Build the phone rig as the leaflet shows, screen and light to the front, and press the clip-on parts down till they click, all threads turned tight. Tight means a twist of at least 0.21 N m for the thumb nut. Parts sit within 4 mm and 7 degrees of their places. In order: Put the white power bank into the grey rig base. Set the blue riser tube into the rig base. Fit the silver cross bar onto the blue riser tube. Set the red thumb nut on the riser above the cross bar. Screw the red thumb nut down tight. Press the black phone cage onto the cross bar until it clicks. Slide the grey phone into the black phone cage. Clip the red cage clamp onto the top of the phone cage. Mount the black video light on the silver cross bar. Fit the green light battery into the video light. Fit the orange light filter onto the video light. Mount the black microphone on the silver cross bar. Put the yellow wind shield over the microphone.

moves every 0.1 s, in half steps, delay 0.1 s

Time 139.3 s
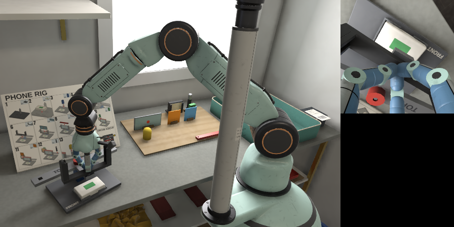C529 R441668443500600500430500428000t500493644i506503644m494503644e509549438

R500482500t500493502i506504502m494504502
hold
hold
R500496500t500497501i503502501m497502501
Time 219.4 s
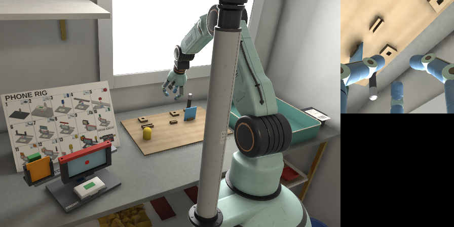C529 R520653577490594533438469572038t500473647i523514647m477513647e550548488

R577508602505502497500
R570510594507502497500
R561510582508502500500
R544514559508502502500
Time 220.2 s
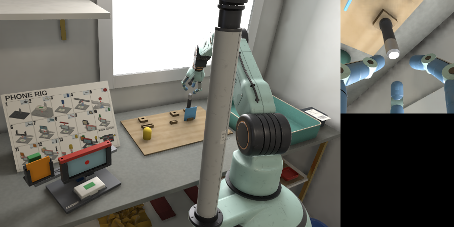C529 R542658606492592538440465572038t500473647i523514647m477513647e558565502

hold
R500520502
R500540502502502499500
R500550500
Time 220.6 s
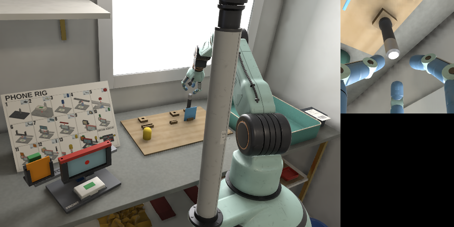C529 R542661606493592539440465572038t500473647i523514647m477513647e558567503

R498546500500500500500
R500536500
R500526500
R500514500
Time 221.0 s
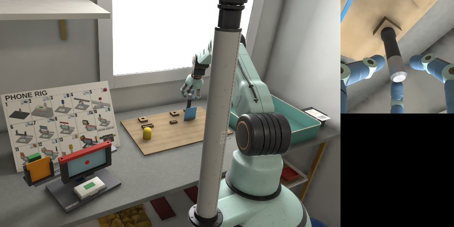C529 R542670606493592539440465572038t500473647i523514647m477513647e558571505

hold
hold
hold
Rt500513500i489494500m511494500
hold
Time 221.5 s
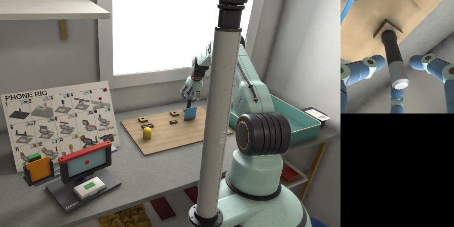C529 R542671605493592539440465572038t500473647i523513647m477513647e558571505

Rt500507499i494496499m506497499
Rt500509495i488492493m512493493
Rt500516490i479487486m521488486
Rt500524486i471484479m528484480
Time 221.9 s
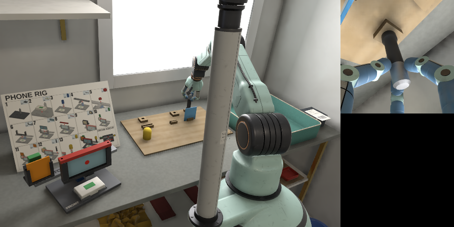C529 R542671605493592539440465572019t500483646i515509646m485508646e558571505

Rt500530481i464480470m535480471
Rt500530480i463479467m536480469
hold
Ri463478466m536480468
hold
R500490502
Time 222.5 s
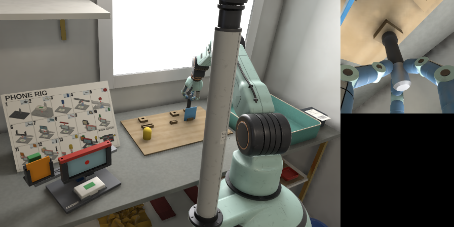C529 R542671605493592539440465572016t500485645i515509646m486508645e558572505

R500476502
R500468500
R500466498
R500474498
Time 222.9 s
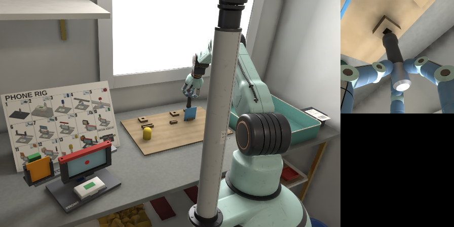C529 R542666606493592539440465572015t500485645i515509646m487508645e558568504

hold
hold
hold
R499466498
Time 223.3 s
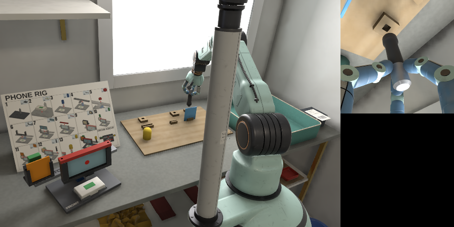C529 R542664605493592539440465572015t500485645i515509646m487508645e558567503

R494436490
R474436461500498500500
R455460430498496500500
R443476417498494500500
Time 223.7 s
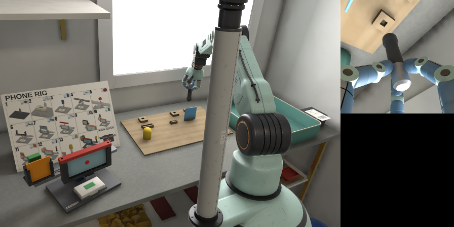C529 R540654602493592539439465571015t500485645i515509646m487508645e557559499

R440486412498494500500
R441494410496494501500
R441496410496494501500
R441496410496494499500
